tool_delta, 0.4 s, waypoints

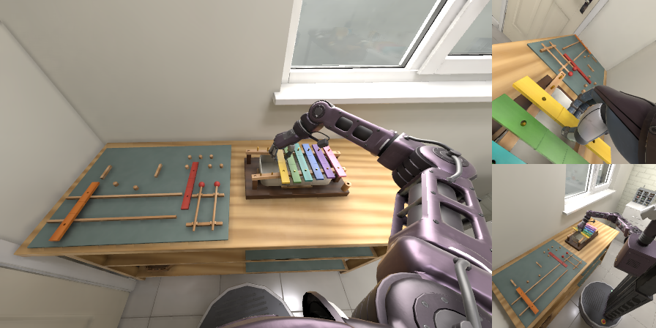R 127 427 426, 2 100 7, -100 2 -3, 21, tips 13 22 104, 20 56 105, 5 56 105, -9 36 47, -18 35 42. Base. Head -13 47. Camera 552, 0 73 68, 100 0 0

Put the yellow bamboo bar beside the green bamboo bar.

R500501509500506500485t501513496i498494499m500494498r500500500l500500500 E500500
